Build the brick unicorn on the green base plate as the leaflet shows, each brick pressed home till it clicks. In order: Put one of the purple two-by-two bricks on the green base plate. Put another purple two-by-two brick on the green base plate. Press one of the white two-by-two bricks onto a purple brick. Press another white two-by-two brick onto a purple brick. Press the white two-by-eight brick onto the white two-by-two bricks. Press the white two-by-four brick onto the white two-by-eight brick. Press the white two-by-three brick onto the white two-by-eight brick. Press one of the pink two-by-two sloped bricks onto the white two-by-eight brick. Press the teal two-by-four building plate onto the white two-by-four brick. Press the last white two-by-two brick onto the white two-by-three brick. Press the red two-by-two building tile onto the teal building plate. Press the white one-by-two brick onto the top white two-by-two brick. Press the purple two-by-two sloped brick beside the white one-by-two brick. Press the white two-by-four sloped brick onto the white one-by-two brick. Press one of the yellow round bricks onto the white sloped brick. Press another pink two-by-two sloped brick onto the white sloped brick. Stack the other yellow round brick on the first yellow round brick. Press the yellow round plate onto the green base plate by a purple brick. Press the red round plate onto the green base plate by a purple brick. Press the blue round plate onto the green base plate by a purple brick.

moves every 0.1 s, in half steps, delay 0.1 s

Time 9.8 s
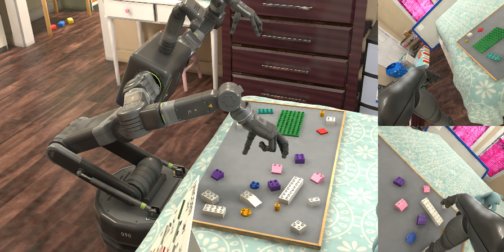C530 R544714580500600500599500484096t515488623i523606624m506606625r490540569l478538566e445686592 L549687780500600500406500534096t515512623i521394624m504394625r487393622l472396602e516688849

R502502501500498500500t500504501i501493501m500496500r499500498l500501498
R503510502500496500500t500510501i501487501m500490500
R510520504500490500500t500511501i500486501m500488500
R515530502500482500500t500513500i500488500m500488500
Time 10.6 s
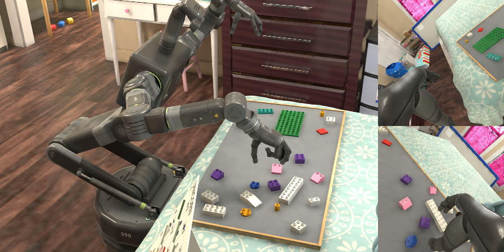C530 R548722581499600500600501500061t515508624i524582626m506586625r490540567l478539560e449689592 L549687780500600500406500534096t515512623i521394624m504394625r487393622l472396602e516688849

R517556503499466497500t500503500m500496500
R512550503498476499500i500498500r500500499l501500499
R508542502500486500500t500513498i499494499m500493498r500500498l501500498
R503532502t500502500i500499500m501499500r500500499l501500500e509508501
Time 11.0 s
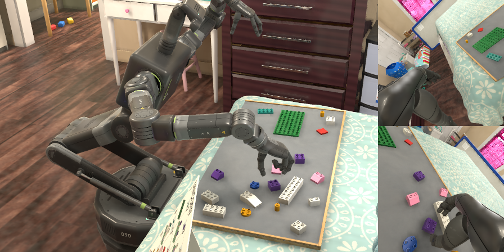C530 R552733581500600500597500522049t515514624i524578626m506579625r490540566l478539560e454693592 L549687780500600500406500534096t515512623i521394624m504394625r487393622l472396602e516688849

R499520502i500501500e504500500
R499508502r500500501l500500501
Rm500501500
Rt500499500
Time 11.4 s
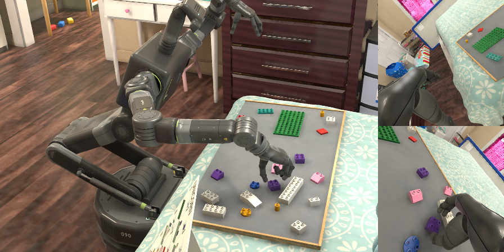C530 R552738581500600500597500525046t515517624i524577625m507578625r490540566l479539560e454694592 L549687780500600500406500534096t515512623i521394624m504394625r487393622l472396602e516688849

hold
hold
R500506500
R500518500498500499500t500502500i500498500m500499500
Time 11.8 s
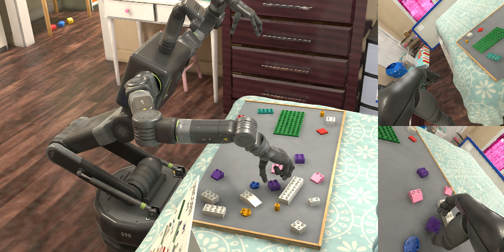C530 R552739581500600500597500525047t515516624i524578625m507578625r490540566l479539560e454694592 L549687780500600500406500534096t515512623i521394624m504394625r487393622l472396602e516688849

R500526500t500505500i500495500m500495500
R500522500i500495500
R497514501t500504500i500495500m500495500
R497506501t500504500i500495500m500495500
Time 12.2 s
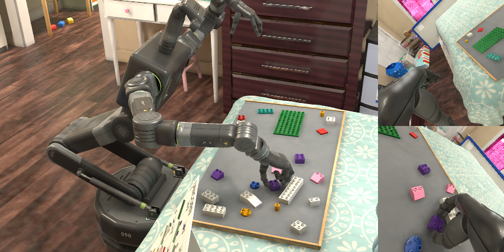C530 R553743581500600500597500525038t515520624i524573625m507573625r490540566l479539560e454695592 L549687780500600500406500534096t515512623i521394624m504394625r487393622l472396602e516688849

Rt500504500i500495500m500495500
R499500502t500504500i500495500m500495500
Rt500504500i500495500m500495500
Ri500498499m500499499
Rt501520494i499491497m499492496r500501498l500500498
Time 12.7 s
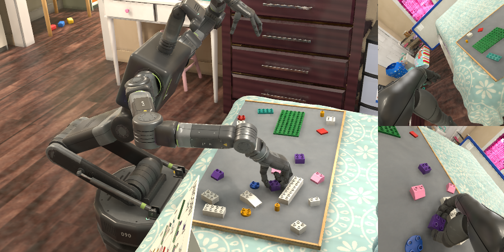C530 R553744581500600500597500524029t515524625i524568626m507568625r490540566l479539560e454696592 L549687780500600500406500534096t515512623i521394624m504394625r487393622l472396602e516688849

R499492502t504535486i498484494m499485493r500500497
R500476507t505541481i497480493m499481492r500500497l501500497
R506458525i497479493r500500497
R517452557500504500500i497478492m499480491r500500497l501501498
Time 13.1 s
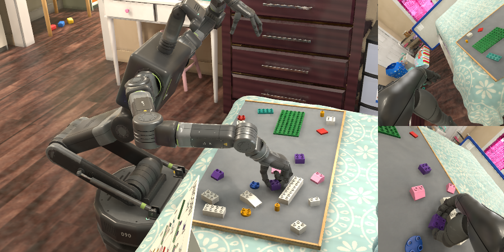C530 R553743581500600500597500524025t515527624i524567625m506567624r490540564l479539558e454695592 L549687780499600500406500534096t515512623i521394624m504394625r487393622l472396602e516688849

R528458592500508500500r500500497l501500498
R536470621500514500500m499479491r500500497l500500498e519472507
R540478637500516500500e533468511
R543482644500520500500i498477492r500501497l500500498e544464515
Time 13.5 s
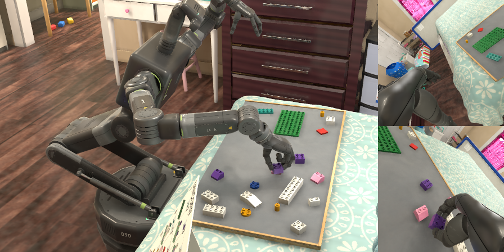C530 R557735596500600500598500520025t515527624i523567625m506567625r490540560l479540555e456692592 L549687780500600500406500534096t515512623i521394624m504394625r487393622l472396602e516688849

R544486646500522500500e562468521
R542490643500524500500t504539482r500501498l500501498e574466529
R543492644500526500500e580462537
R543492644501528498500e592460549
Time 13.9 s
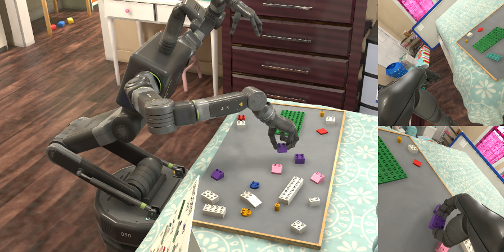C530 R565733623500600499600500506025t515527624i524567625m506567625r490541558l479540553e467685596 L549687780499600500406500534096t515512623i521394624m504394625r487393622l472396602e516688849

R543492644501528498500r500501499l500501499e601462562
R542498643500526500500e605466574
R543498644500526500500
R543496641498524499500r499501499
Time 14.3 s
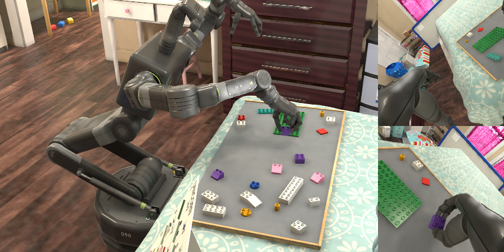C530 R573733650500600499599500489025t515527624i524567625m506567625r490542556l478541551e484678607 L549687781499600500406500534096t515512623i521394624m504394625r487393622l472396602e516688849

R542500643501524498500e602484609
R543504641501520498500e594488618
R539508632501518498500
R533516614500514500500
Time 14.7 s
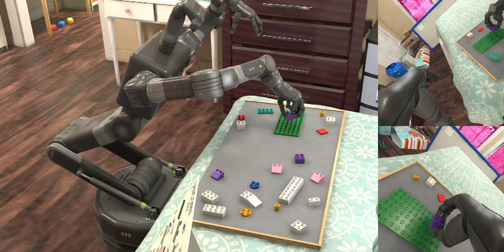C530 R582733677500600499597500474025t515527624i524567625m506567625r490542556l478542551e503674627 L549687781500600500406500534096t515512623i521394624m504394625r487393622l472396602e516688849

R523524585500510500500
R514528551
R505524522
R501514505
